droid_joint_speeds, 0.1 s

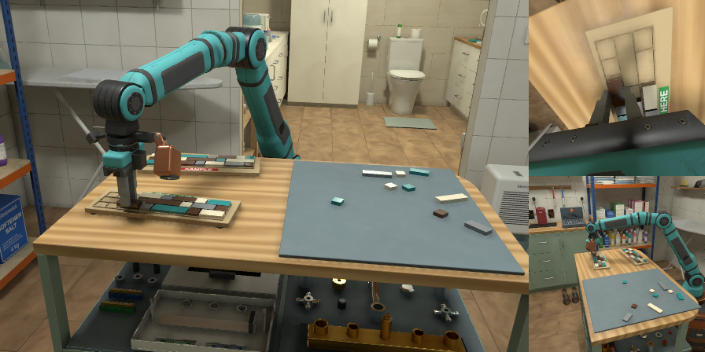R joints 41 28 72 0 80 -105, 716 -571 39, 0 1 -100, -90 44 1, 24. Camera 1755 -537 492, -90 25 -37, 26 97 2

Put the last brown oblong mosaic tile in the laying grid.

[0.00, 0.00, 0.03, 0.00, -0.03, 0.00, 1.00]
